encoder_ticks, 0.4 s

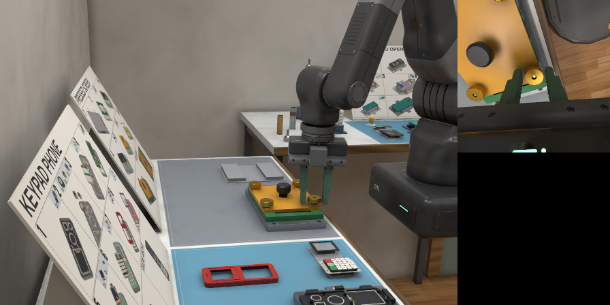R joints -22 35 121 0 24 -54, 368 55 47, 0 0 -100, -97 26 0, 33. Torso joints 460. Base. Camera 717 1020 424, -17 -95 -27, -99 17 2
1798,2447,3426,2051,2319,1439,33,460,0,0,2048

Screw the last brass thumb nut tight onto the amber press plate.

1797,2447,3427,2047,2317,817,33,460,0,0,2048
